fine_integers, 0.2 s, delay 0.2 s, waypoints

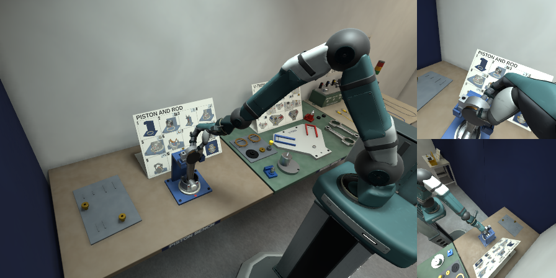R 369 -482 242, 43 -1 -90, 0 -100 1, 17, tips 16 31 124, 21 63 125, 4 63 124. Base. Camera 768 137 856, -47 -64 -61, -84 53 10
36915,-48177,24176,30554,-4,6928,1690,1570,3080,12378,2141,6267,12479,370,6273,12430,0,0,0

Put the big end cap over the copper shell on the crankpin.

36934,-48186,24073,30602,-163,7046,2227,1573,2723,12393,2109,6592,12486,316,6602,12428,1,0,1
